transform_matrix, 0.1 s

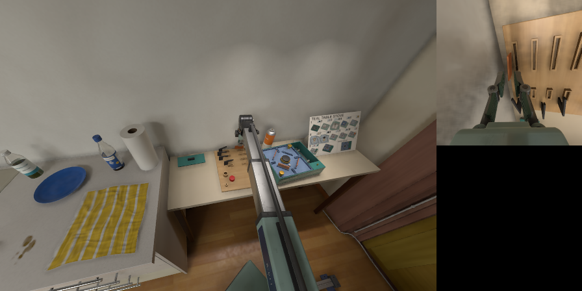R 629 679 84, 15 17 -97, -62 -75 -23, 19. Base. Camera 10 230 789, 48 53 -70, 74 -67 0
matrix: 0.773 -0.617 0.146 0.629 -0.634 -0.754 0.171 0.679 0.005 -0.225 -0.974 0.084; gripper: 0.019
base: 0.000 0.000 0.000

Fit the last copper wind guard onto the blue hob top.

matrix: 0.772 -0.619 0.146 0.631 -0.636 -0.753 0.170 0.680 0.005 -0.224 -0.975 0.073; gripper: 0.020
